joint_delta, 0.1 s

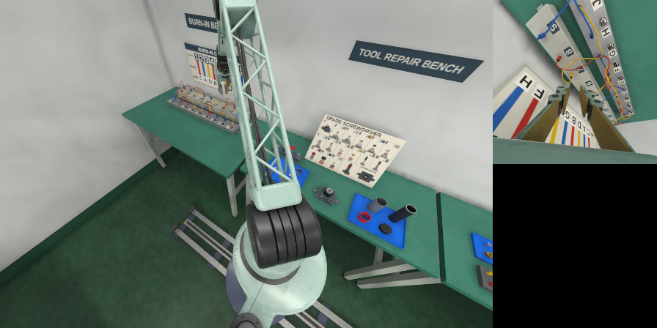R joints 43 54 76 7 21 -12, 846 -753 1032, 39 -31 -87, 61 79 -1, 26. Torso joints 224. Base. Camera 23 147 1648, 36 -52 -78, -82 -57 0

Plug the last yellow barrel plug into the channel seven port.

R487471497465562544500 B500500500
